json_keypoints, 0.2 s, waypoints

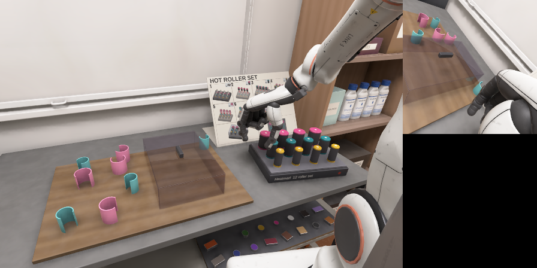R 534 8 155, -1 1 -100, 68 73 0, 35, tips 21 28 176, 22 107 178, 9 62 103, -14 58 89, -30 55 82. Base. Camera -115 283 540, 87 -12 -47, -13 -99 2
{"arm": {"points": [534.8, 7.2, 275.4, 515.4, -11.9, 155.3, 553.0, 28.7, 155.5], "thumb": [20.6, 27.5, 176.3], "index": [21.6, 106.6, 177.7], "middle": [9.0, 61.7, 103.0], "ring": [-13.8, 58.0, 89.2], "little": [-30.4, 55.2, 82.1]}, "base": [0.0, 0.0, 0.000]}

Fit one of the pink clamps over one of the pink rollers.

{"arm": {"points": [535.7, 134.7, 276.0, 517.8, 113.2, 156.1, 553.0, 155.5, 155.9], "thumb": [20.4, 26.5, 176.3], "index": [21.7, 106.4, 177.7], "middle": [9.0, 62.1, 105.1], "ring": [-13.8, 58.0, 92.9], "little": [-30.1, 55.5, 84.3]}, "base": [0.3, -0.1, 0.000]}
